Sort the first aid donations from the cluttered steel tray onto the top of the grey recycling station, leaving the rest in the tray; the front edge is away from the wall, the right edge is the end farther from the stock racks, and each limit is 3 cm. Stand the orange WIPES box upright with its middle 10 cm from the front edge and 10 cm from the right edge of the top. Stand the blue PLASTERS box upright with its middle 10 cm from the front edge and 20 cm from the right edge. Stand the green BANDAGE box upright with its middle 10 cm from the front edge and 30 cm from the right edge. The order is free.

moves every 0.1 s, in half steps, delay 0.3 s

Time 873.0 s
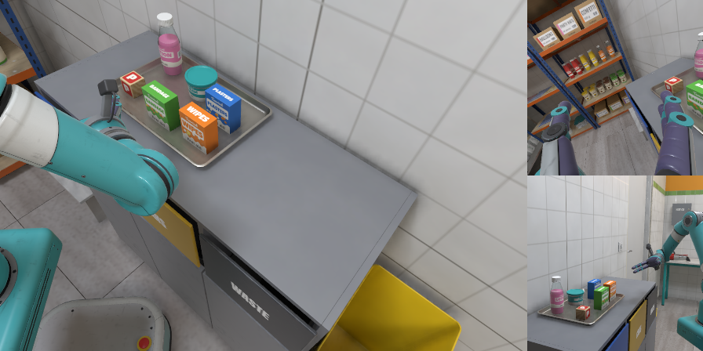C553 R431600358434509575572538558106t500437622i510562623m490562623e421549307

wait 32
R509494502488502499500
R516490505478502496500
R522486507469504494500
R525486507466506491500
R527484508465510490500
R527484508465512490500
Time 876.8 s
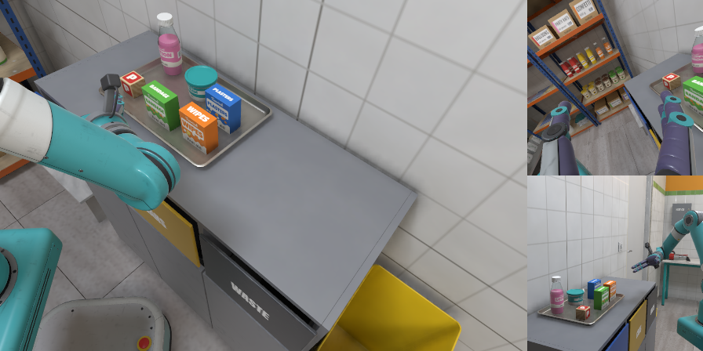C553 R432599359435516574573541555106t500437622i510562623m490562623e419548306

R525486510466514489500
R525488510467516487500
R525488510468520485500
R525488510469522484500
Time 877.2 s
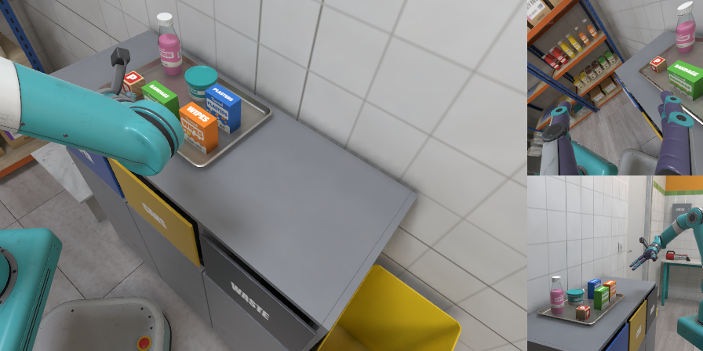C553 R438596360441538571578548539106t500437622i510562623m490562623e414546306

R525488510472522483500
R525490510475524483500
R524492511478526483500
R524494511479528481500
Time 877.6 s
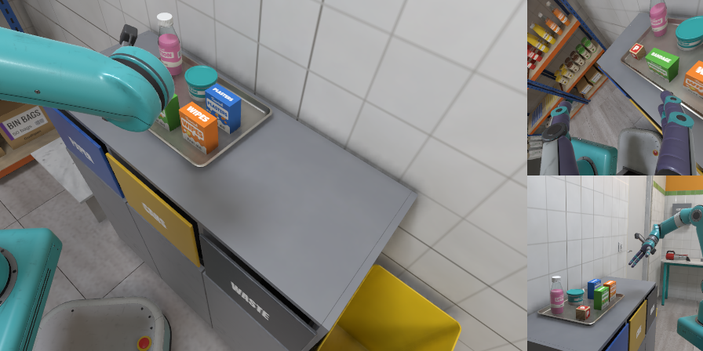C553 R443594362455559567587547517106t500437622i510562623m490562623e408544306

R524494511480528480500
R524496511483530479500
R526498512486530479500
R525502514488532480500
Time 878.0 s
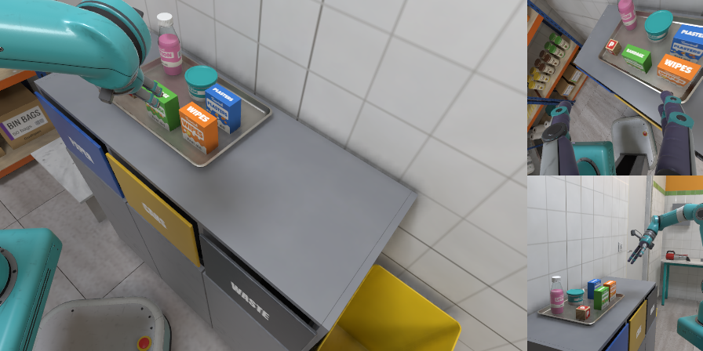C553 R449593364475574562593537494106t500436622i510562623m490562623e402542306

R523504516490532480500
R523506516493532479500
R523510516499532479500
R522516517502534478500
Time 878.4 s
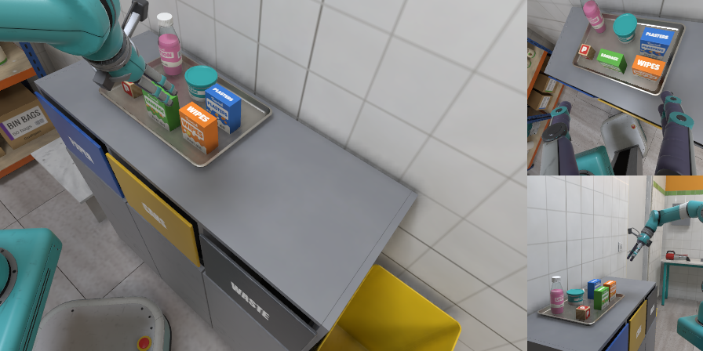C553 R455593367498583556593521471106t500436622i510562623m490562623e397541306

R518520516503534480500
R515522517505532481500
R513520515506528482500
R510518513508522486500
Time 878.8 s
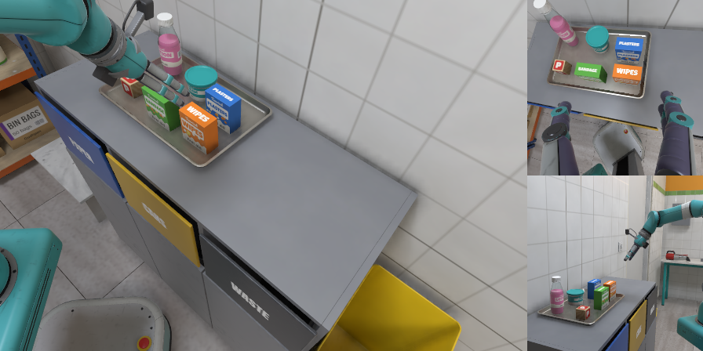C553 R460595370523583552586508450106t500436622i510562623m490562623e392540305

R504512508506512492500
hold
hold
hold
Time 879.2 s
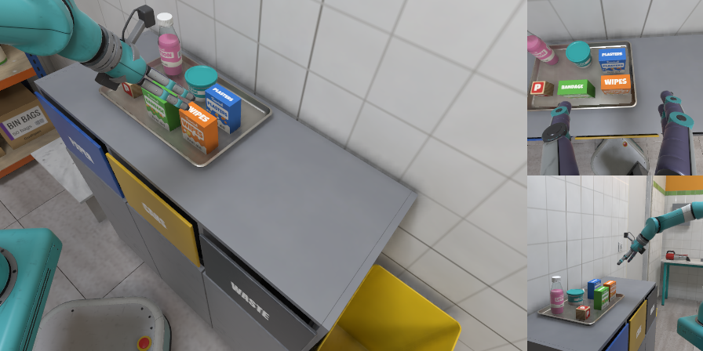C553 R463599373542577548575500434106t500436622i510562623m490562623e390540304

R500504500
R500516500e500516500
R502532501e500534500
R500546500e500546500
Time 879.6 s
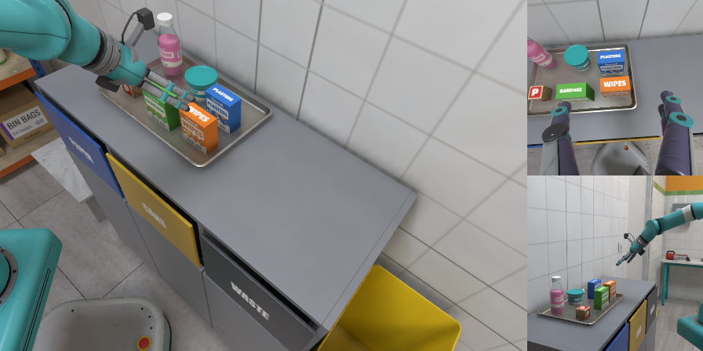C553 R463600373544575549574500433106t500436622i510562623m490562623e390540304

R500554500e502546501
R500554500e502544501
R500548500e500544500
R500540500e498544499
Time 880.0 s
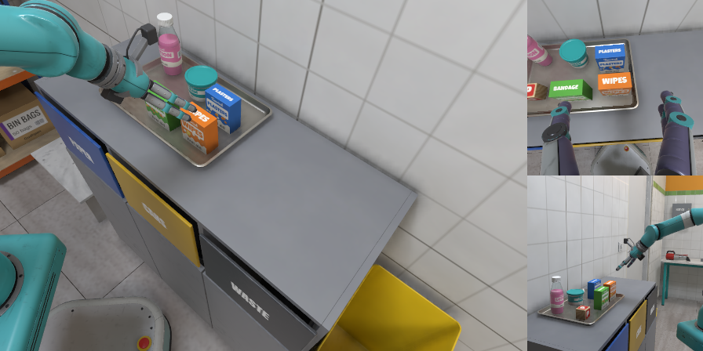C553 R463607373544576549574500433106t500436622i510562623m490562623e390546304

R500526500e497540498
hold
hold
hold
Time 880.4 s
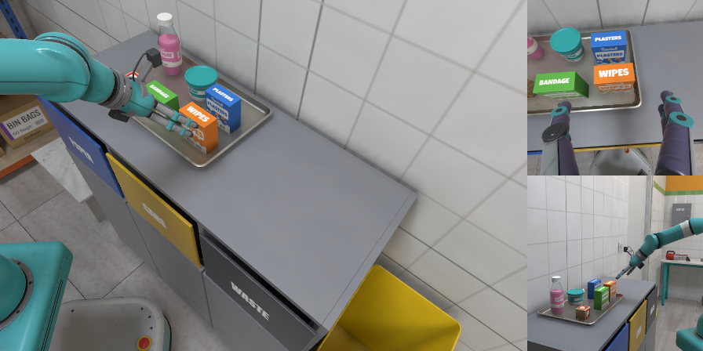C553 R463617373544575549574500433106t500436622i510562623m490562623e390555305

hold
hold
hold
hold
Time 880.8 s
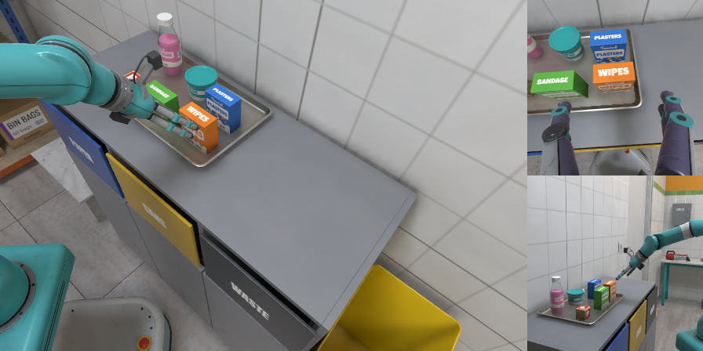C553 R463617373544575549574500433106t500436622i510562623m490562623e390558304

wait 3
R513518513501498498500t500505500i500495500m500495500
R526536528t500504502i500497501m500497501
R539554541501496498500t500503500i500498500m500498500
R541558545501496498500t500504501i500498501m500498501
R536554538t500511502i500492502m500492502
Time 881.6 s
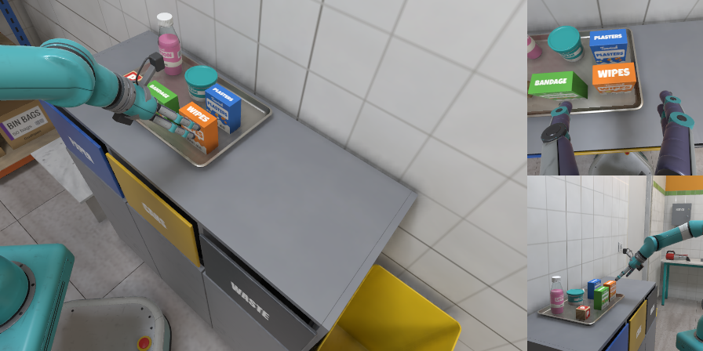C553 R465620375544575549574500433106t500439623i510560624m490560624e391558305

R527542531500498500500t500503499i500497499m500497499
R518530522i500498499m500498499
R513520515t500498498i500500498m500500498
R507512508501500498500t500502500i500499500m500499500
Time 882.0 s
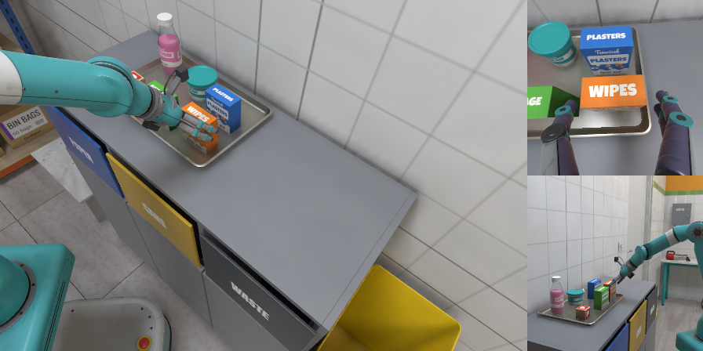C553 R473631383543575550576500435095t500446624i510556625m490556625e402561314

Rt500500499i500500499m500500499
hold
Rt500503500i500497500m500497500
Rt500511500i500488500m500488500
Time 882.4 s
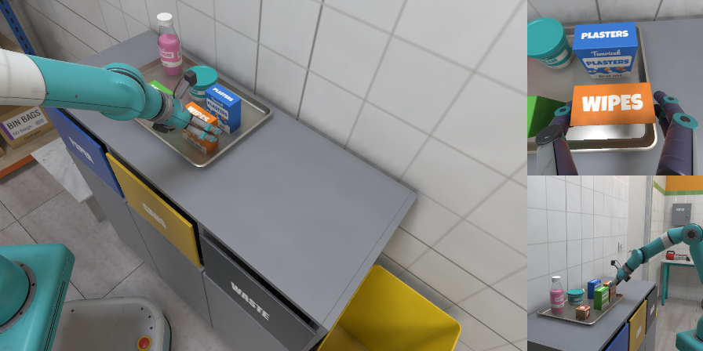C553 R475634386543575550576500435094t500446623i510554623m490554623e406563318

Rt500511500i500487500m500487500
Rt500509500
Rt500494500i500500499m500499500
Rt500502502i500496501m500496501
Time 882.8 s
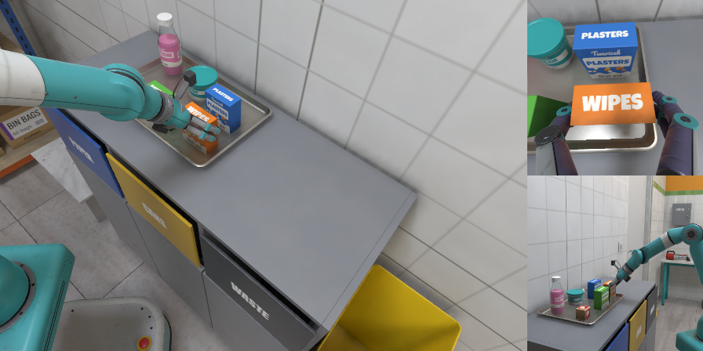C553 R475634386543575551576500435082t500452623i510548623m490548623e406563318

Rt500511501i500491501m500491501
Rt500521500i500483500m500483500
Rt500519499m500484499
Rt500518499i500483499m500483499
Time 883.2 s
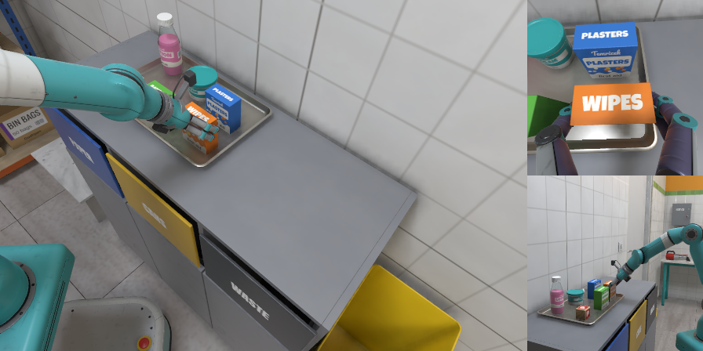C553 R475634386543575551576500435078t500451623i510544623m490544623e406563318

hold
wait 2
R500472500
R504446495
R522430474500504500500
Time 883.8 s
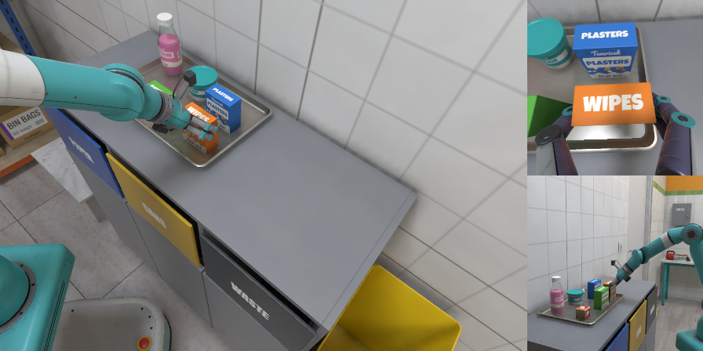C553 R475634386543575551576500435074t500454623i510542623m490542623e406563318

R544434450500506500500
R562456430500512500500
R573478420500518500500t500516500i500485499m500485499
R576494415500522500500
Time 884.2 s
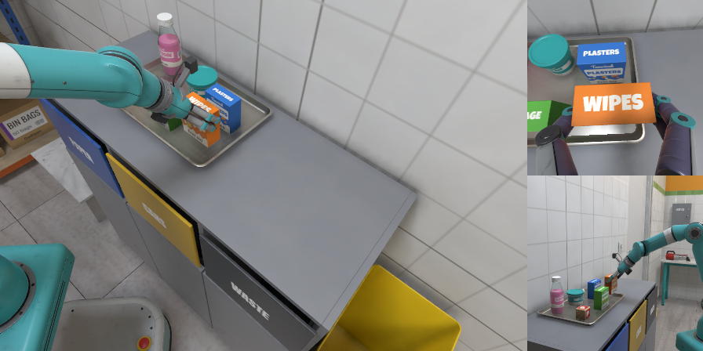C553 R478624382544575550575500434074t500454622i510542623m490542623e404562316

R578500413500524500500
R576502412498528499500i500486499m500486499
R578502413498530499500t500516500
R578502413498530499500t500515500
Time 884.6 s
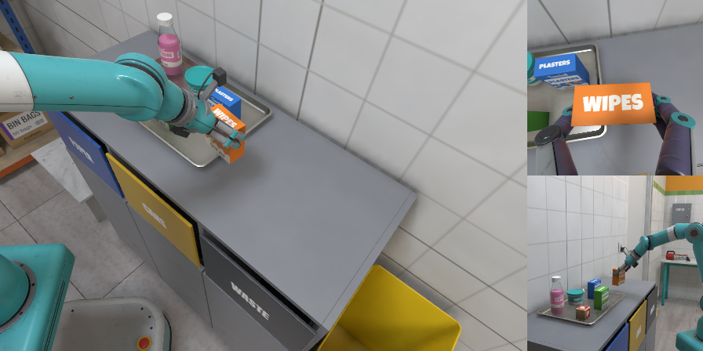C553 R495619364550575544565501424074t500454622i510542623m490542623e408562311

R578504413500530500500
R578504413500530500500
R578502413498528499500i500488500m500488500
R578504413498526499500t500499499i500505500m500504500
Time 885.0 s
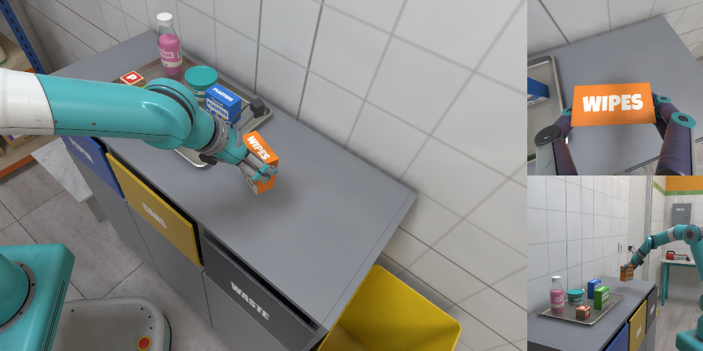C553 R509620348557575533550500414074t500454622i510542623m490542623e414564309

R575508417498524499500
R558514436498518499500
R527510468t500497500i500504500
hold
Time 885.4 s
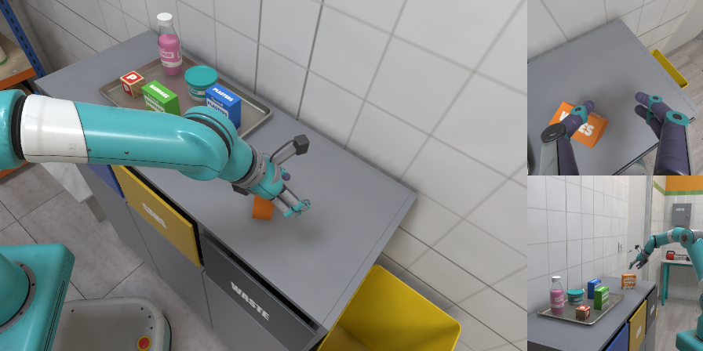C553 R524620330562575522533500406055t500464622i510534623m490534623e423568307

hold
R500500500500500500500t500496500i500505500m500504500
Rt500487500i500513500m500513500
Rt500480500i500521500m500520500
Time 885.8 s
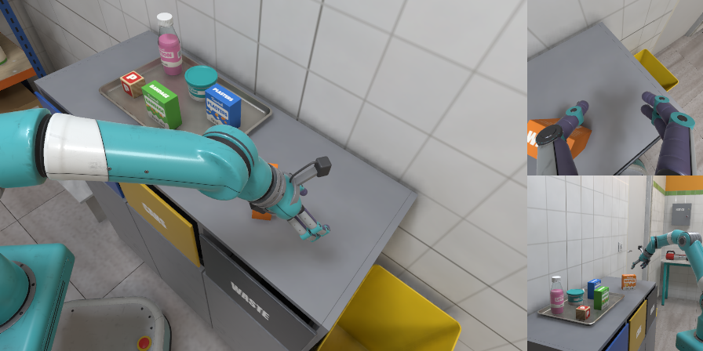C553 R530622323564575518528500404066t500459622i510540623m490540623e429572305

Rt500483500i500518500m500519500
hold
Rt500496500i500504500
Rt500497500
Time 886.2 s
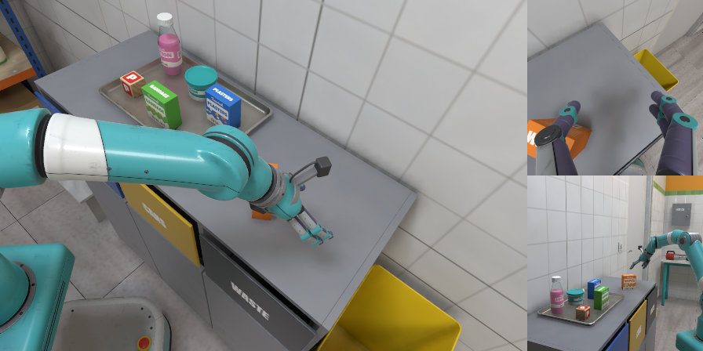C553 R530622323563575518528500404096t500444623i510555624m490555624e429572305

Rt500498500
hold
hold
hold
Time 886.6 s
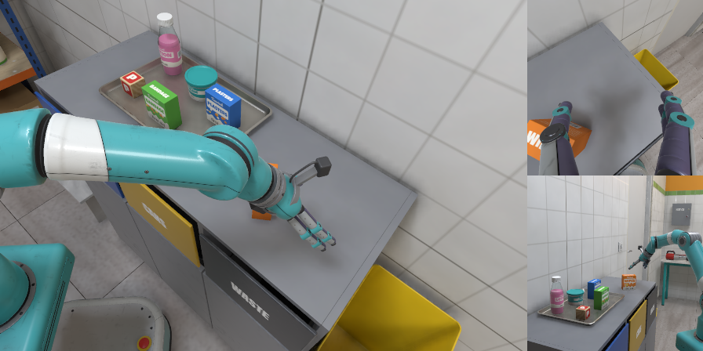C553 R530622323563575518528500404106t500437622i510563623m490563623e429572305

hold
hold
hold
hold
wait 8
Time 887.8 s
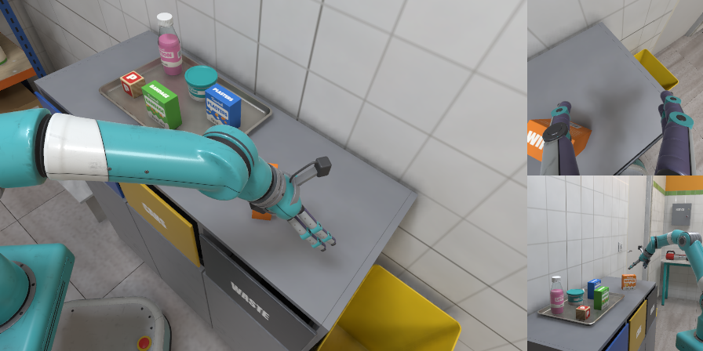C553 R530622323563575518528500404106t500436622i510562623m490563623e429572305

hold
R495480504
R486460512500504503500
R463464535499510507500
R439482556499518512500
R421494565496524512500
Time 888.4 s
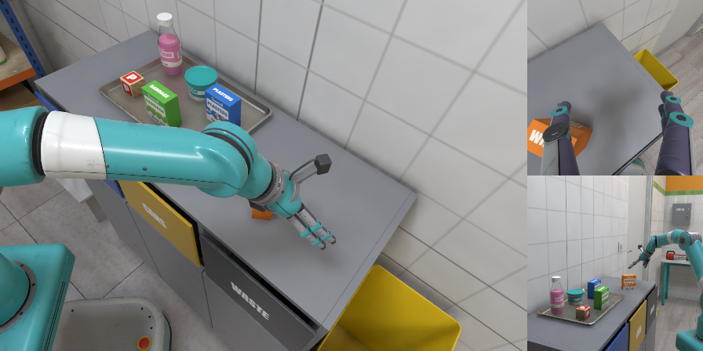C553 R529619324563575518528500404106t500436622i510562623m490563623e428572305

R415494563497526508500
R416492556498526503500
R418490550498526496500
R426488543499524492500
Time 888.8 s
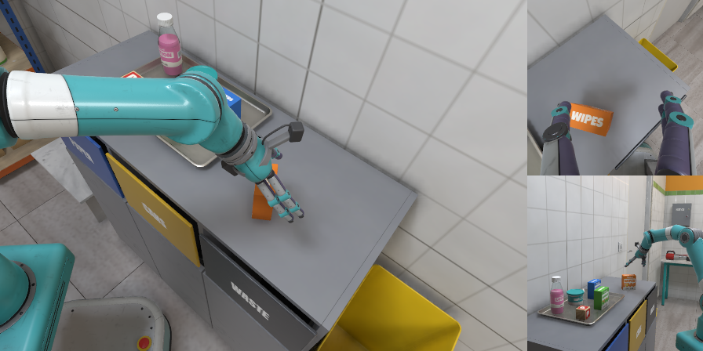C553 R516615334560579509514500401106t500436622i510562623m490563623e421567310

R436492536501522488500
R459516524502516491500
R480538512502508494500
R494532505
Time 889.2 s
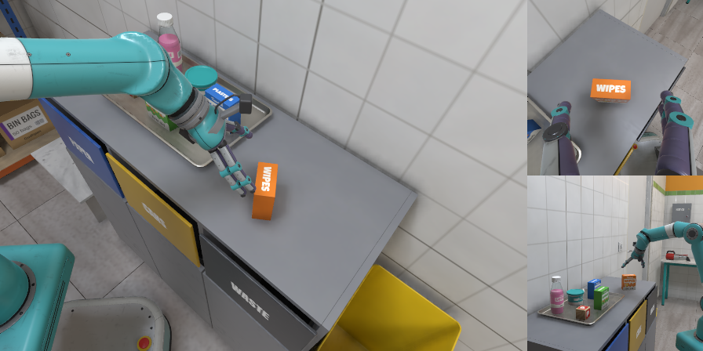C553 R500613344564577497497499400106t500436622i510562623m490563623e409562313

R499514502
hold
hold
hold
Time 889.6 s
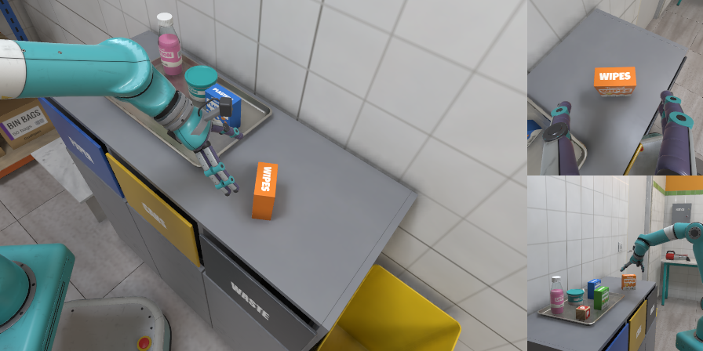C553 R496618347567574495492500400106t500436622i510562623m490563623e405561313

hold
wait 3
R517518498500502500500t500505500i500495500m500495500
R534538496500504500500t500505502i500497501m500496501
R549554495498504499500t500503500i500498500m500498500
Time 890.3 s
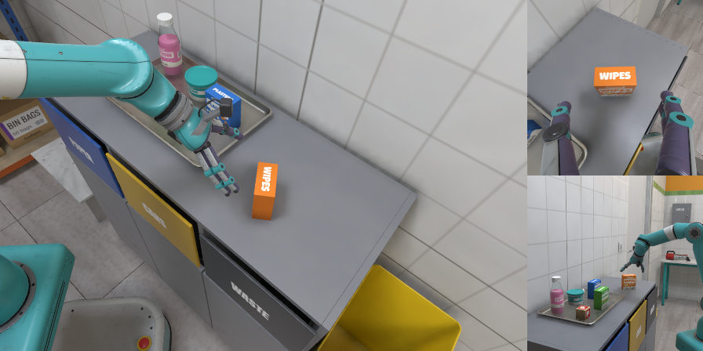C553 R496618347567574495492500400106t500436622i510562623m490563623e405562314

R552558495498504499500t500503501i500498501m500498501
R546552496t500510502i500492502m500492502
R538542497t500503499i500497499m500497499
R525528497m500498499
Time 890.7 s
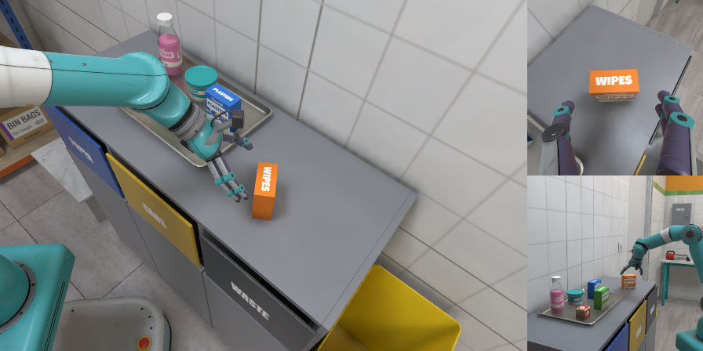C553 R502625346567574493490500401105t500440623i510559624m490559624e411564316

R517520498t500498498i500500498m500500498
R508510499t500502500i500499500m500499500
R503504500t500500499i500499500m500500499
hold
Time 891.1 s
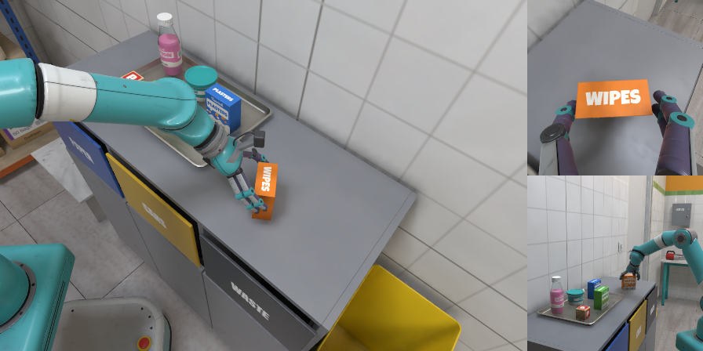C553 R510634345566574492488499401095t500445623i510554624m490554624e419568319

Rt500503500i500497500m500497500
Rt500511500i500489500m500488500
Rt500512500m500487500
Ri500490500
